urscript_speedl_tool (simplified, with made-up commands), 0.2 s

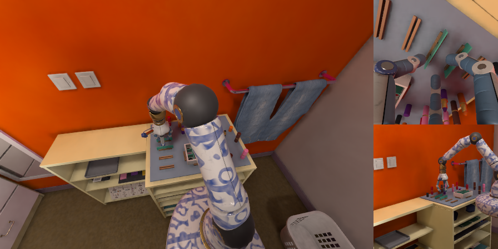R -129 619 461, 1 100 0, -17 0 99, 36, tips 0 -26 147, 23 13 147, -23 13 147. Base. Camera 1551, 0 73 68, 100 0 0

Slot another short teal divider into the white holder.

speedl(in_tool([-0.002, -0.001, 0.019, 0.00, 0.00, 0.00]), a=5)
rq_move(193)
set_thumb([0.000, 0.008, 0.000])
set_index([-0.007, -0.005, 0.000])
set_middle([0.011, -0.006, 0.000])
set_base([0.000, 0.000, 0.00])
